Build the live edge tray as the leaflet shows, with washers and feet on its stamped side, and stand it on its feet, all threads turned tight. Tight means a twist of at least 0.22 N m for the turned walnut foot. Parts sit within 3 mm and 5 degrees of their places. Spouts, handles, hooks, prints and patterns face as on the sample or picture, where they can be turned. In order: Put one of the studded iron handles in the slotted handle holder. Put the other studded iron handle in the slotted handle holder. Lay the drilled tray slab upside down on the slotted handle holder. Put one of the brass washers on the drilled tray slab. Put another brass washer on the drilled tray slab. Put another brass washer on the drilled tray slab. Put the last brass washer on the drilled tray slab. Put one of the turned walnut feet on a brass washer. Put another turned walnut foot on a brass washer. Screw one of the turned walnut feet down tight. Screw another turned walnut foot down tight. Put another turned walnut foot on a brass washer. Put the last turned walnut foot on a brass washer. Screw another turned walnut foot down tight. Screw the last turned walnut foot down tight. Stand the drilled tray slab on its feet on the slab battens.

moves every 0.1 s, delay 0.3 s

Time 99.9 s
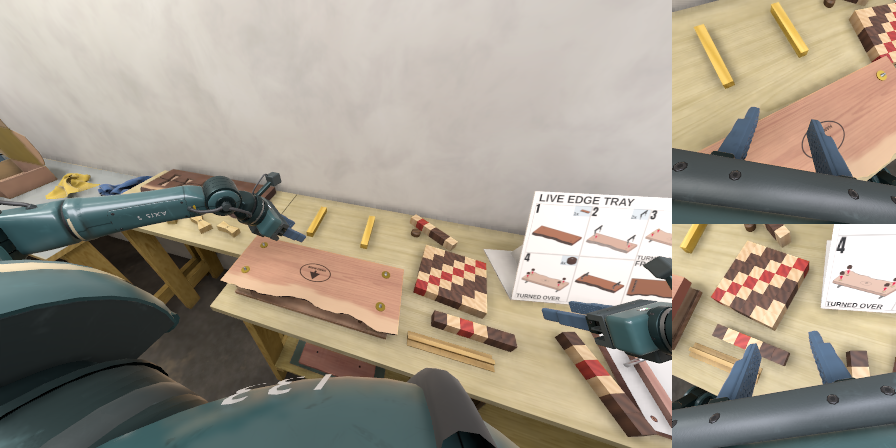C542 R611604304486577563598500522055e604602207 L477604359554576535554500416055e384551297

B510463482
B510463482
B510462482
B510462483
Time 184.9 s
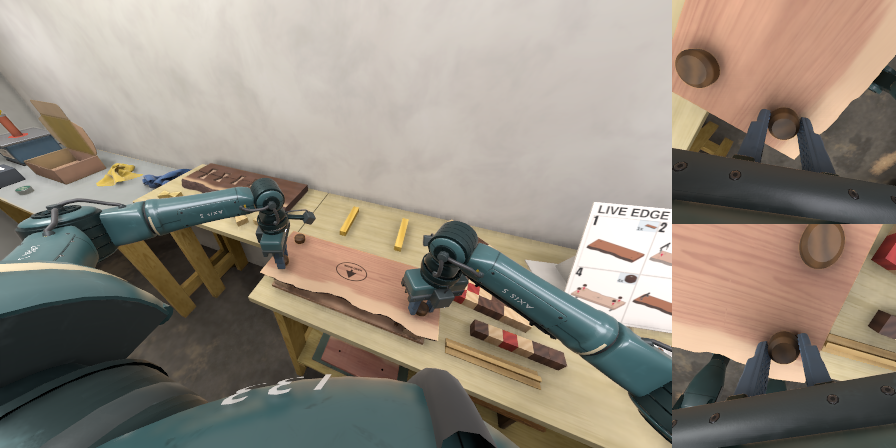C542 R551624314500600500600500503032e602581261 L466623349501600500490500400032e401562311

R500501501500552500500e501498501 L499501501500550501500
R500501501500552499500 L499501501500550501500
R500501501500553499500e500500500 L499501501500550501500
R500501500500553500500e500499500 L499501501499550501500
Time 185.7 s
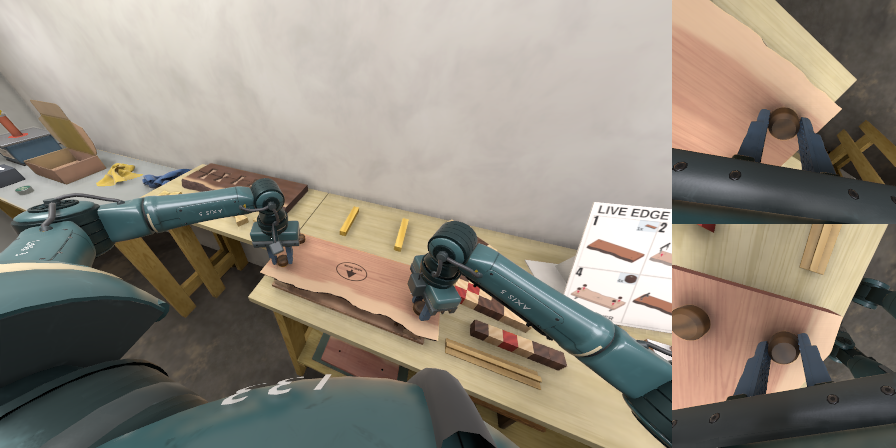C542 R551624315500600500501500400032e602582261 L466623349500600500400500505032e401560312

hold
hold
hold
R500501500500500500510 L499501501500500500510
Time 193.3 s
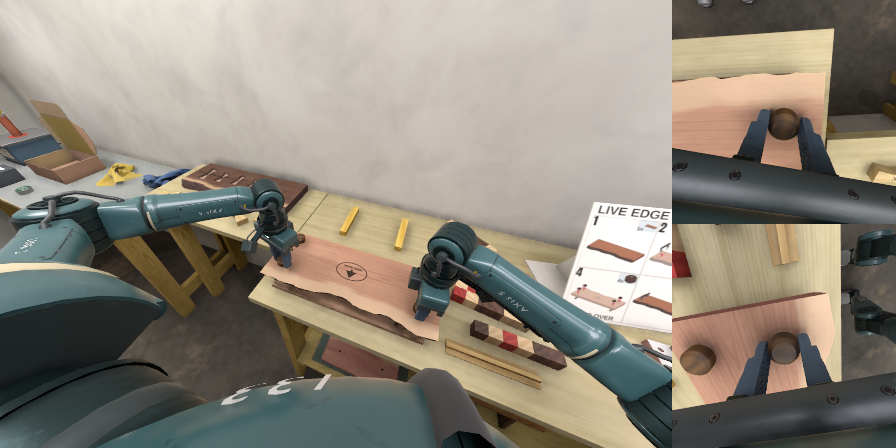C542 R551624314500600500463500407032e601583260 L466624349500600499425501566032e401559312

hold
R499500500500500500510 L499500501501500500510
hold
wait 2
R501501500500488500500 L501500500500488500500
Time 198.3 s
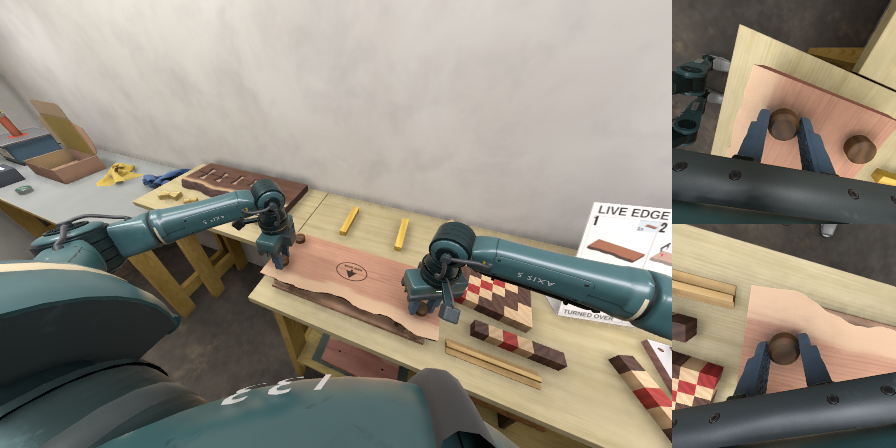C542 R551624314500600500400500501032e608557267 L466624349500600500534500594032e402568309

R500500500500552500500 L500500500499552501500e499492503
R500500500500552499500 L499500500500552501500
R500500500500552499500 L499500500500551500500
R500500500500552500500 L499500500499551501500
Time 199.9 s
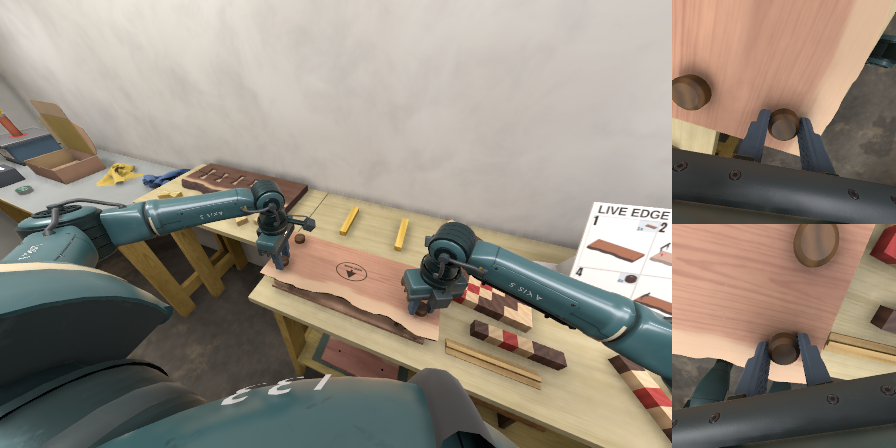C542 R551624314500600500600500498032e606571264 L466624349501600500465501406032e401562311

R499500500500551499500 L498500501500551501500
R499500500500552500500 L498500501500551501500
R499500500500552500500 L499501501500552501500
R499500500500552500500 L499501501500552501500
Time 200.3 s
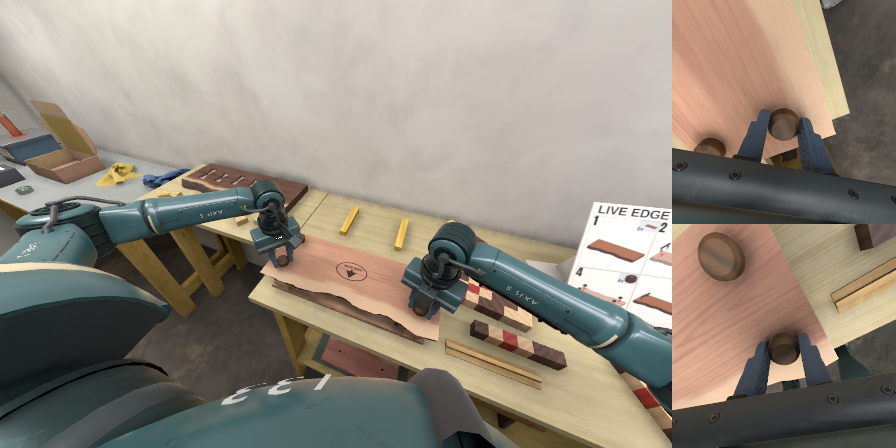C542 R551624314500600500569500428032e604575262 L466624349501600500409501459032e401561311

R499500500500552500500 L499501501500552501500e500494502
R499500500500540500500 L499501501500540501500
R499500500500519500500 L499500501500519501500
hold
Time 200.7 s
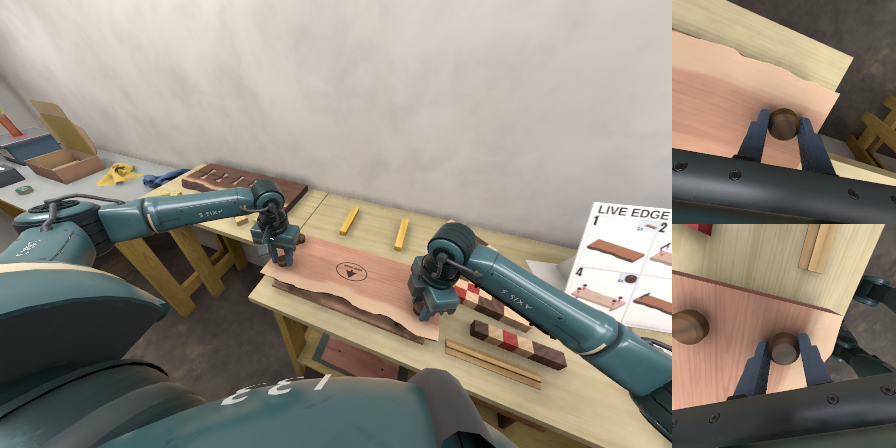C542 R551624314500600500497500400032e602580261 L466624349501600500406501535032e401560312

hold
R499500500500499500510 L499500501500500500510
hold
hold
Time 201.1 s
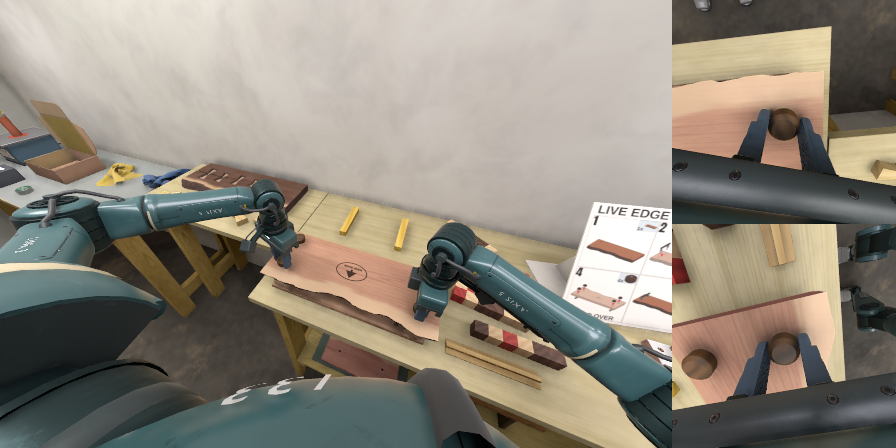C542 R551624314500600500461500408032e601583260 L466624349500600500426500567032e401558312

hold
R501500500500497500500 L501500500500496500500
R501500500500478500500 L500501500500478500500
R500501500500459500500 L500501500501459500500
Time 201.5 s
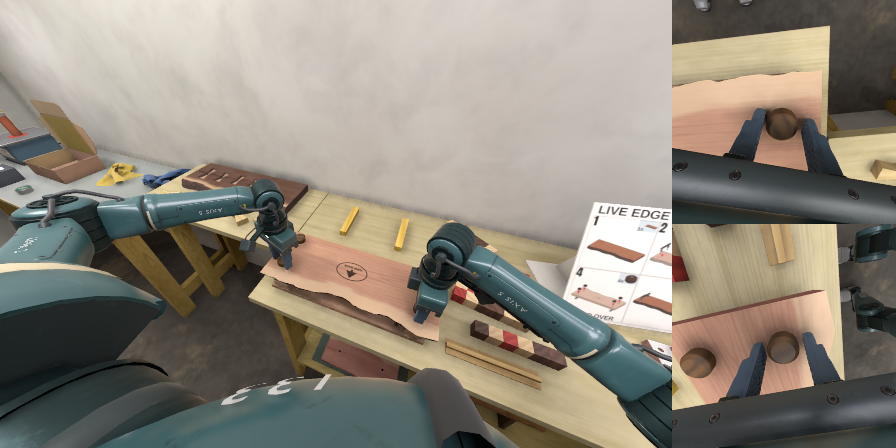C542 R551624314500600500462500408042e601583260 L466624349500600500426501567042e401558312

R500500501500450501500 L500500500501450500500
R500500500500449501500 L500499500500448500500
R500500500500448500500 L500500500500448500500
R500500500500448500500 L501500500500449500500
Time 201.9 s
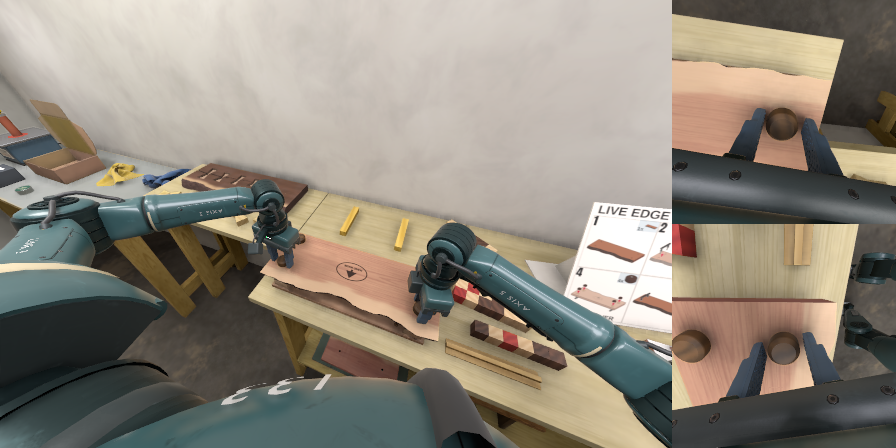C542 R551625314500600500493500400042e602581261 L466624349500600500408500539042e401559312

R501500500500448500500 L500500500501449500500
R501500500500448500500 L500500500501448500500
R500500500500449500500 L500500500501448499500
R500500500500448500500 L500500500500448499500
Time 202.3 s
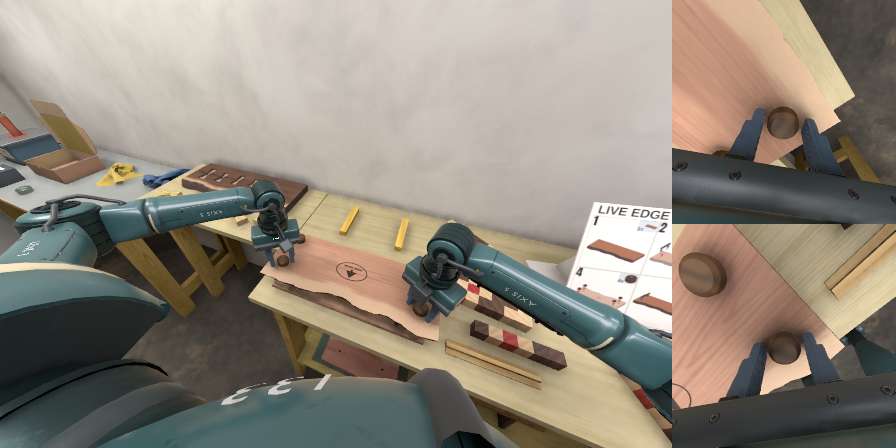C542 R551625314500600500566500425042e604575262 L466624349500600500407500463042e401560312

R500500500500448500500 L500500500500448500500
R500500500500448501500 L501500500500449500500
R500500500499448501500 L501500500501449500500e500500500
R500500500500449500500 L500500499501448500500
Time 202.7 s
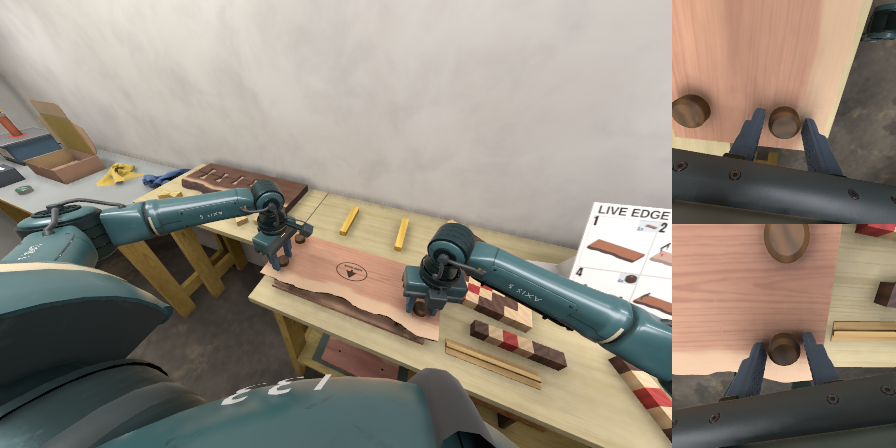C542 R551625314500600500600500494042e606571264 L466624349500600500461500408042e401562311

R500500500500449500500 L499500500500448500500
R500499500500448500500 L499500500500448500500
R500500500500448500500 L500500500501449500500
R500500500500448501500 L501500500501449500500
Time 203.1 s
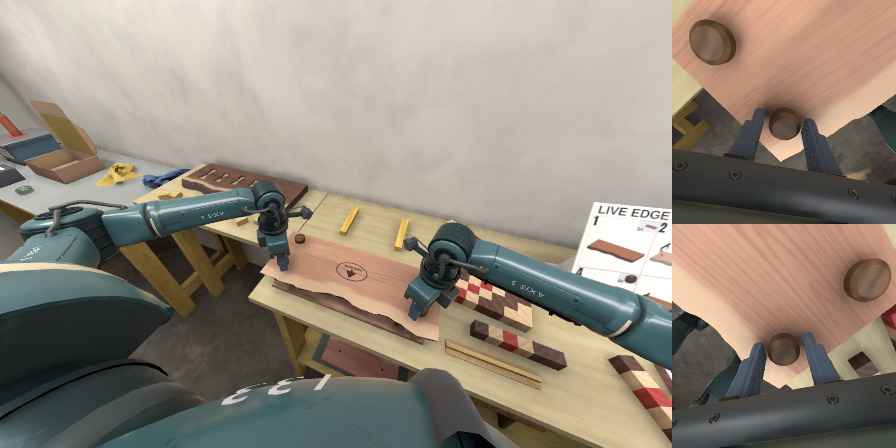C542 R551625314500600500575500566042e607567265 L466624349500600501538501407042e401563311

R500500500500448500500 L501500500500448500500
R500500500500449500500 L500500500500448500500
R500500500499448500500 L499500500501448500500
R501500500499448500500 L500500500501449500500
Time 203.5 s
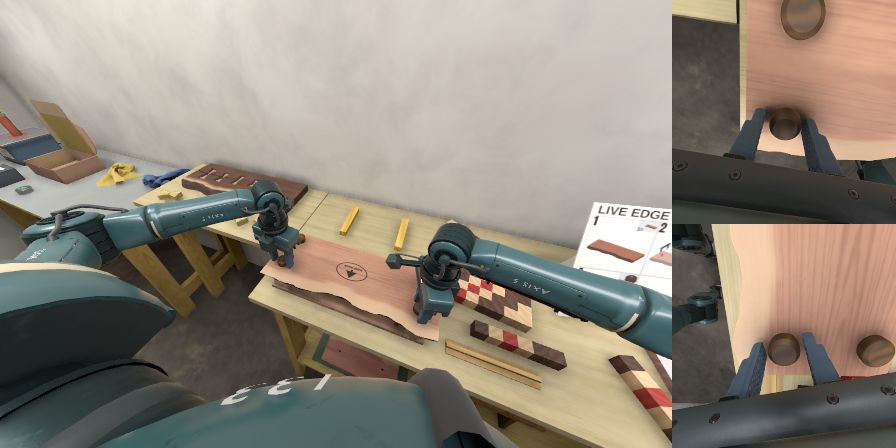C542 R551625314500600500505500600042e608563266 L466624349500600500592500461042e401564310

R500499501500448501500 L501500500500449499500e500501500
R500500500500448501500 L500501500500448500500
R500500500500449500500 L500500500500448500500
R500500500500448500500 L500500499501448500500
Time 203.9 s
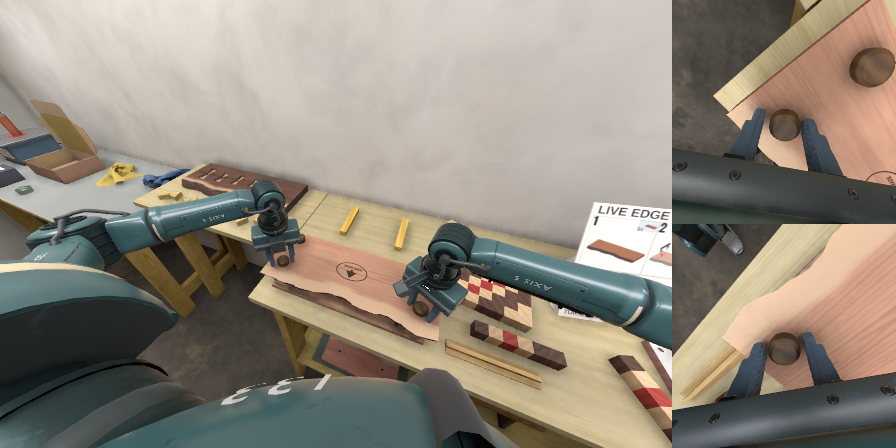C542 R551625314500600500433500574042e608560267 L466624349500600500592500538042e402566310

R500500500500448500500 L500500500501449500500
R500500500500452500500 L500500500500453500500
R500500500500470500500 L500500500500470500500
hold
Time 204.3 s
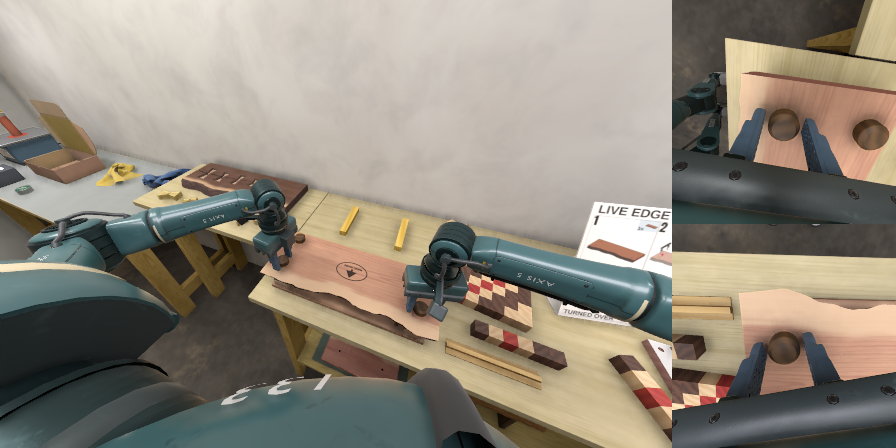C542 R551624314500600500400500504042e608557268 L466624349500600500538500593042e402567309

hold
R500500500500500500485 L500500500500500500485
hold
hold
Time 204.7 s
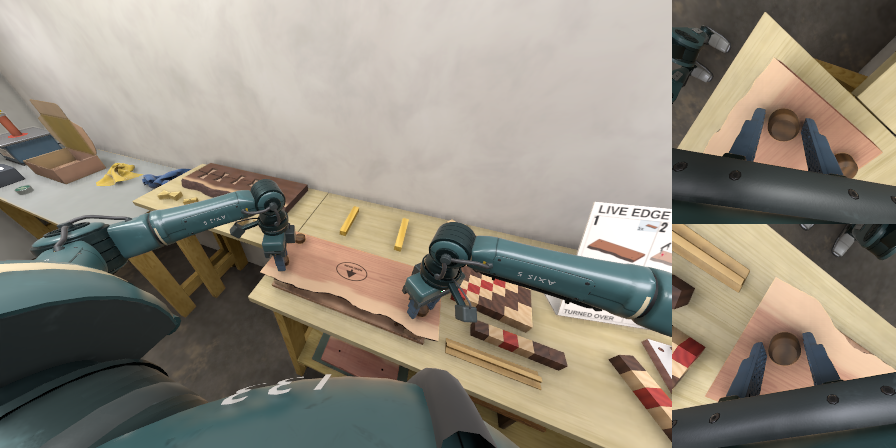C542 R551624314500600500409500459042e608555268 L466624349500600500493500600042e402569309

hold
R500500500500504500500 L500500500500504500500
R500500500500522500495 L500500500500522500495
R500500500500541500500 L500500500500541500500
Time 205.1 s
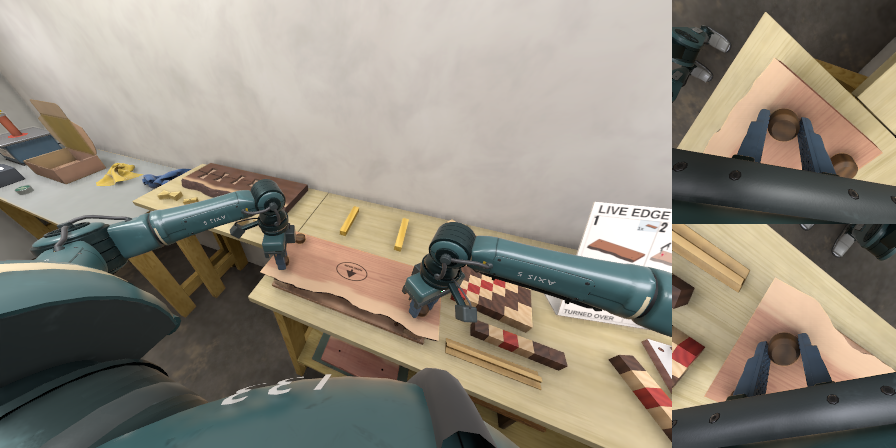C542 R551624314500600500409500459032e608555268 L466624349500600500493500600032e402569309

R500500500500550500500 L500500500499550500500
R500500500500552500500 L500500500499552500500
R500500500500552500500 L500500500499552500500
R500500500500552500500 L500500500500552501500
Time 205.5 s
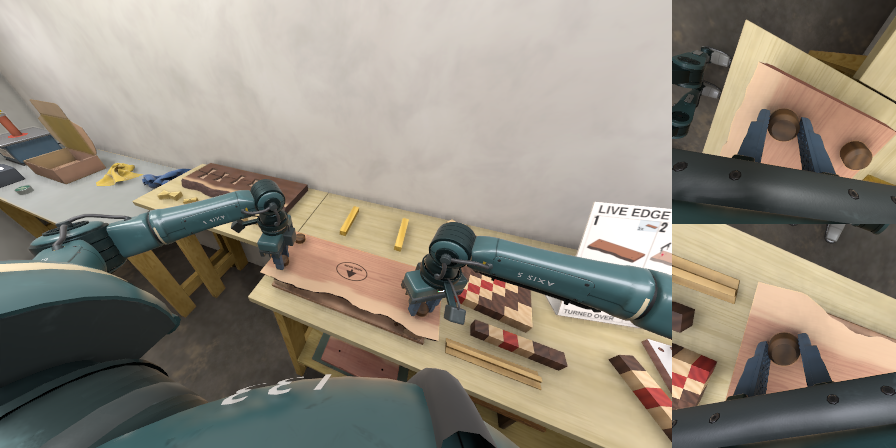C542 R551624314500600500400500490032e608556268 L466624349500600500525500597032e402568309

R500500500500552499500 L500500500500552501500
R500500500500552499500 L499500500499552501500
R500500500500552500500 L499500500499552501500
R500500500500552500500 L499500500499551500500e499493502
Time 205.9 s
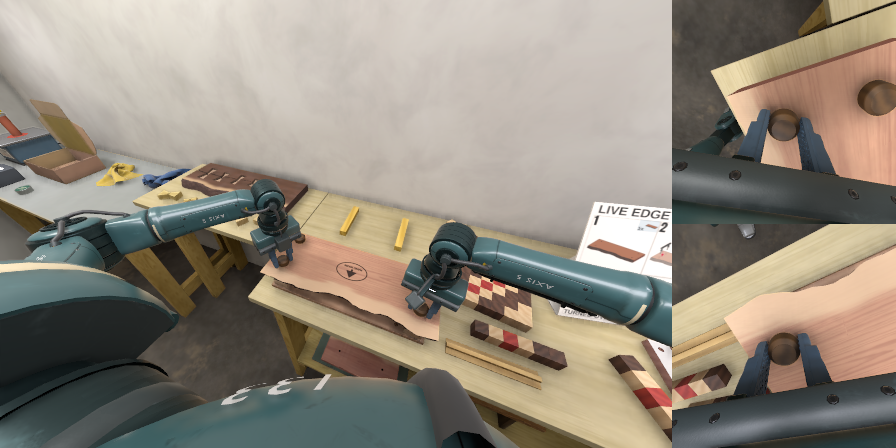C542 R551624314499600500423500563032e608559267 L466624349500600500586500551032e402566310

R500500500500552500500 L499500500500552500500
R500500500500552500500 L499500500500552501500
R500500500500551500500 L499500500500551501500
R500500500500551500500 L498500500500551501500
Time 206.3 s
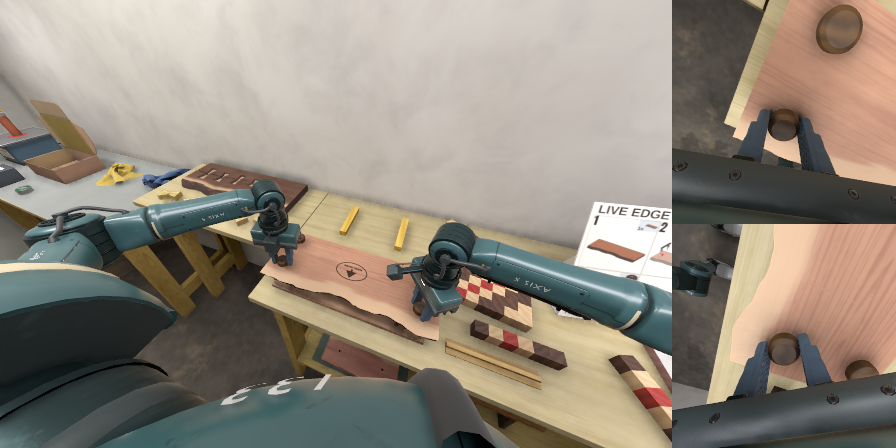C542 R551624314500600500491500600032e608562266 L466624349500600500597500475032e401564310

R500500500500552499500 L498500500500552501500
R500500500500552499500 L498500500500552501500
R500500500500551500500 L498500501500551501500
R500500500500552500500 L498500501500552501500
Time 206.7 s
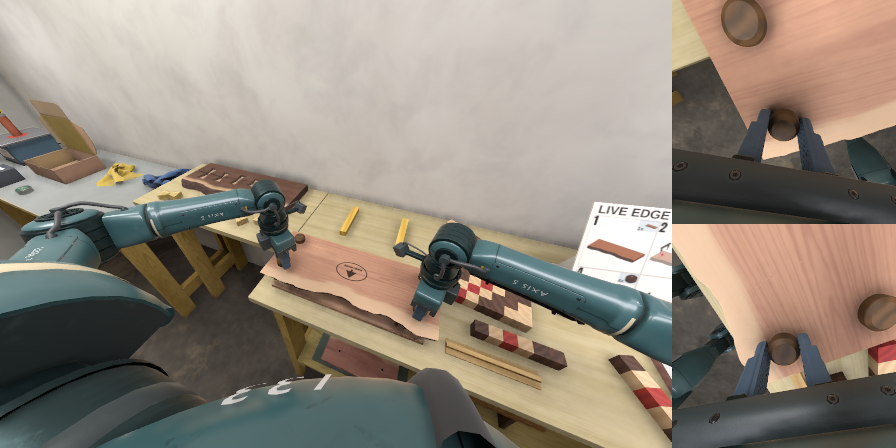C542 R551624314500600500564500577032e607566265 L466624349500600500550500414032e401563311

R500500500500552499500 L498500501500552501500
R500500500500551499500 L498500501500551501500
R500500500500551500500 L498500501499551501500
R499500500500552500500 L498500501499552501500
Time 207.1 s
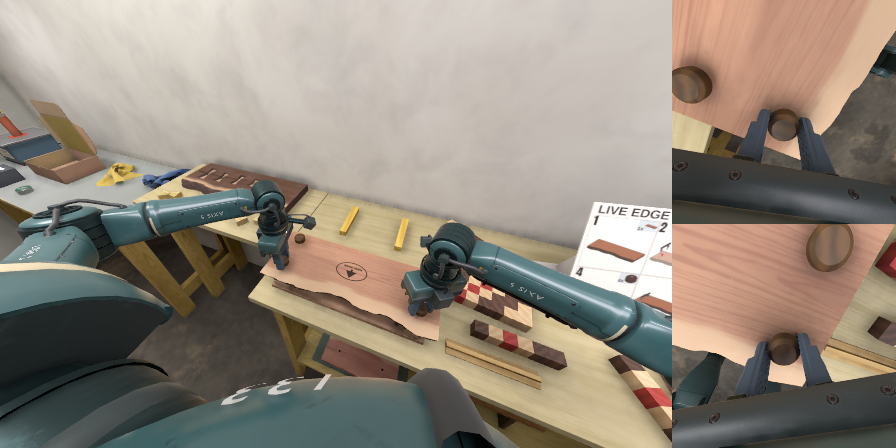C542 R551625314500600500600500508032e606570264 L466624349501600500473500404032e401562311

R499500500500552499500 L498500501500551501500
R499500500500551500500 L498500501500551501500
R499500500500551500500 L498500502500552501500e500494502
R499500500500552500500 L499500502500552501500
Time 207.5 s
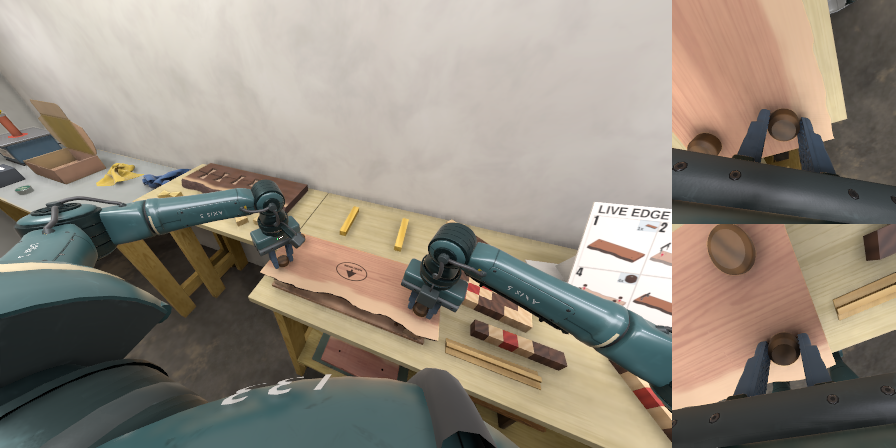C542 R551625314500600500576500435032e605575262 L466624349501600500413500451032e401561311

R499500500500552500500 L499500501500552501500
R499500500500548500500 L499500501500548500500
R499500500500530500500 L499500501500529500500
L499500501500510501500
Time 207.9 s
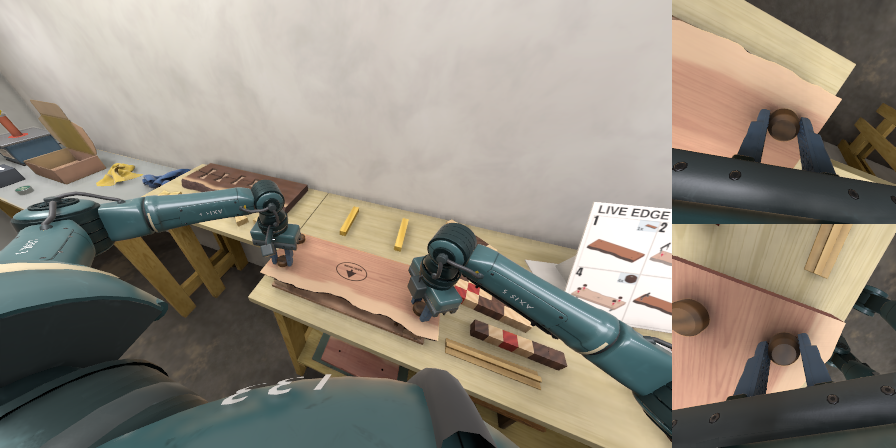C542 R551625314500600500508500400032e603580261 L466624349500600500404501527032e401559312

hold
hold
R499500500500500500510 L499500501501499500510
hold
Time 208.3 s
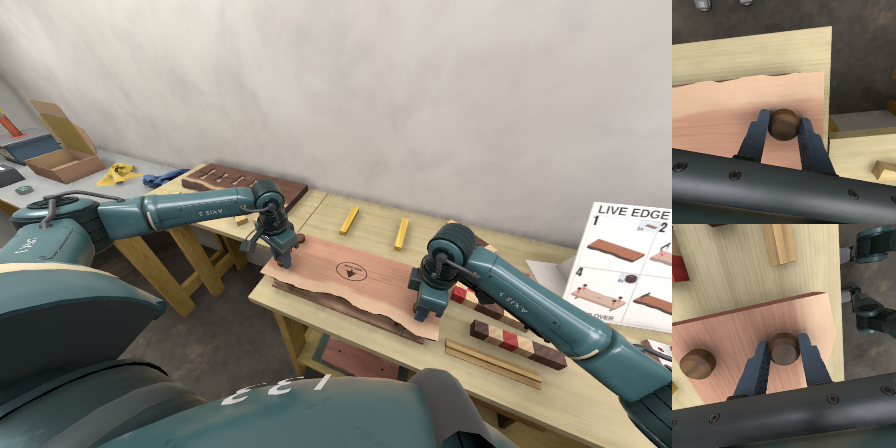C542 R551625314500600500463500407032e601583260 L466624349500600499426500567032e401559312

hold
hold
R501500500500496500500 L501500500500496500500
R501500500500478500500 L500500500500478500500
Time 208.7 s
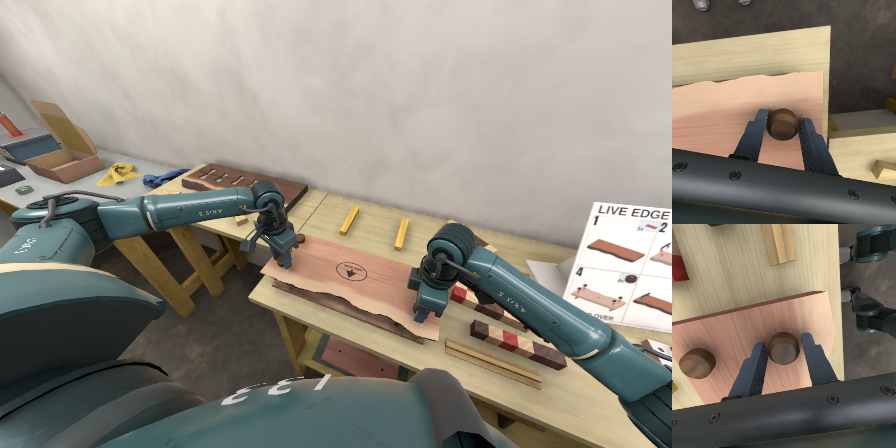C542 R551625314500600500463500407042e601583260 L466624349500600500426500567041e401558312

R500500500500459500500 L500500500500459500500
R500500500500450500500 L500500500500450500500
R500500500500449500500 L500500500500449500500
R500500500500448500500 L500501500501448500500
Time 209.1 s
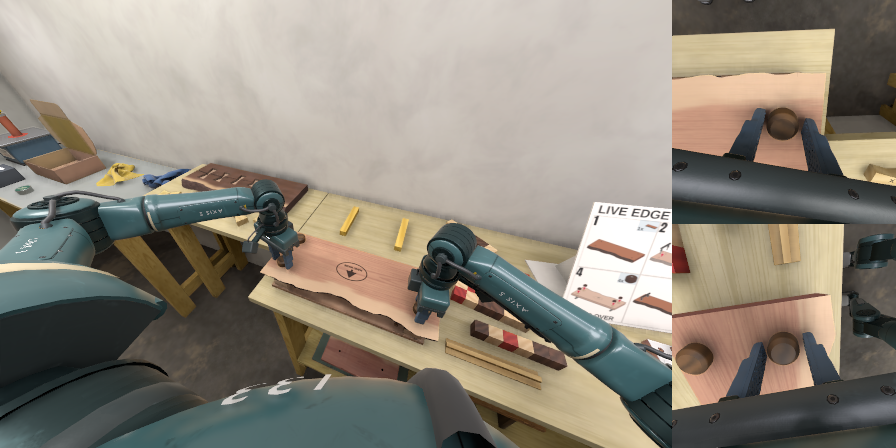C542 R551625314500600500476500403042e601582260 L466624349500600500417500556042e401559312

R500500501500448500500 L501500500501448500500
R501500500499448500500 L501500500500448499500
R501500500499449500500 L500500500500449499500
R500500500500449501500 L500500500501449500500e500499500
